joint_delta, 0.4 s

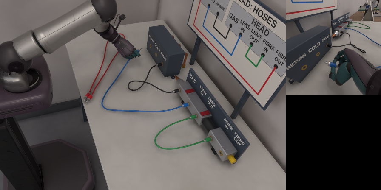R joints -4 67 46 95 70 -80 12, 604 201 65, 63 15 -76, 23 -97 0, 3, tips 17 34 106, 19 59 109, 6 45 63, -10 43 56, -22 42 51. Torso joints 745. Base. Camera 190 -749 874, 31 60 -74, 93 -36 9

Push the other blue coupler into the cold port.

R500561515297627480298497t501508496i501491495m500500500r500500500l500500500 T499 B500500500
